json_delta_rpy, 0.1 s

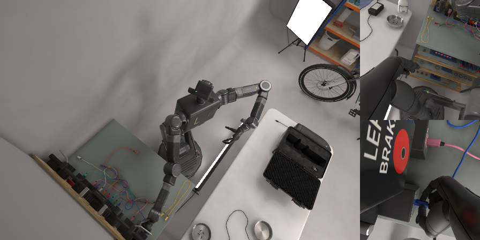R 515 -697 44, 71 -31 -63, -69 -16 -71, 0, tips 14 42 104, 17 65 109, 6 45 62, -10 43 56, -22 42 51. L 236 136 257, -63 -41 -66, -71 65 27, 96, tips 15 12 123, 21 -106 124, 4 -106 125, -13 -107 122, -28 -104 102. Base. Camera 539 -696 1720, -35 35 -87, 53 84 13

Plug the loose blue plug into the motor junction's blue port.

{"right": {"position": {"x": 0.4, "y": 1.0, "z": -1.6}, "thumb": {"thumb_x": -2.9, "thumb_y": -15.1, "thumb_z": 10.1}, "index": {"index_x": -4.0, "index_y": 14.9, "index_z": 12.0}, "middle": {"middle_x": 0.0, "middle_y": -1.0, "middle_z": 3.2}, "ring": {"ring_x": 0.0, "ring_y": -1.0, "ring_z": 4.0}, "little": {"little_x": 0.0, "little_y": 0.0, "little_z": 2.0}}, "left": {"position": {"x": 0.2, "y": -0.8, "z": 0.1}}, "base": {"forward": 0.0, "left": -0.3, "turn_left": -0.1}}
